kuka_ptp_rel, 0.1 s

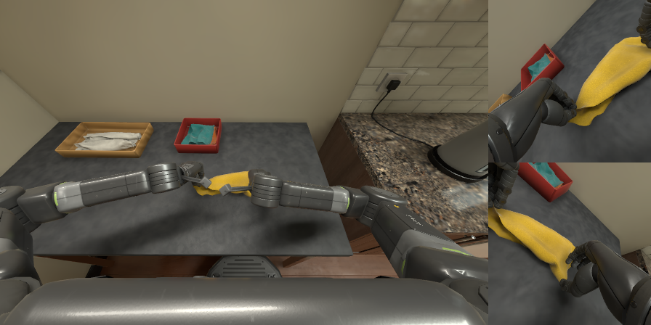R joints 46 26 -78 125 14 -99 80, 353 -34 45, -1 0 -100, 100 3 -1, 34, tips 15 22 124, 21 72 125, 4 71 125, -13 72 121, -27 74 109. L joints 54 56 -82 127 26 -68 70, 389 173 41, 0 0 -100, -99 17 0, 0, tips 14 -39 124, 21 -50 126, 2 -49 126, -13 -47 122, -28 -49 109. Torso joints 370. Base. Head 0 53. Camera 67 1 594, 60 0 -80, 0 -100 0

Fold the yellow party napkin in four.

R: PTP_REL {A1 -0.38, A2 -0.09, A3 -0.34, A4 -0.57, A5 -0.57, A6 0.58, A7 0.09}
R: GRIP(33.8)
L: GRIP(0.2)
